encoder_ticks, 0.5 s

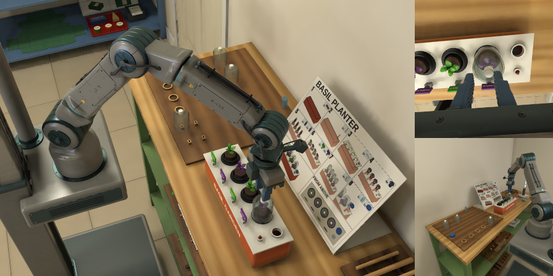R joints 33 34 -14 80 9 67 -49, 488 -388 191, 0 0 -100, 1 -100 0, 29. Torso joints 524. Base. Camera 113 -1039 1174, 23 65 -73, 94 -35 -1
2426,2438,1889,2958,2145,2810,1490,29,524,0,0,2048

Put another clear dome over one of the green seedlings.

2311,2278,1895,3159,2108,2765,1605,29,524,0,0,2048
